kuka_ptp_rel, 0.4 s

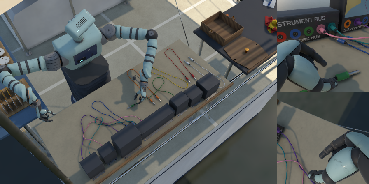R joints 119 131 -98 123 -98 72 -77, 438 -422 219, 56 66 -50, 18 -68 -71, 18, tips 13 18 105, 13 61 105, 5 37 62. L joints 84 70 -87 104 -115 14 -105, 574 115 40, -7 -70 -71, -99 10 0, 18, tips 13 -18 104, 13 -61 105, 5 -36 62. Torso joints 171. Base. Camera 1367 -400 1628, -45 30 -84, 60 80 -3

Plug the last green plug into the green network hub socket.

R: PTP_REL {A1 0.01, A2 0.08, A3 0.05, A4 0.07, A5 -0.01, A6 0.05, A7 0.00}
R: GRIP(18.5)
L: PTP_REL {A1 -3.87, A2 -4.82, A3 2.95, A4 -2.24, A5 -5.96, A6 1.37, A7 2.60}
L: GRIP(10.8)
L: SET_thumb({thumb_x 0.0, thumb_y -2.4, thumb_z 0.0})
L: SET_index({index_x 0.1, index_y 4.0, index_z -0.5})
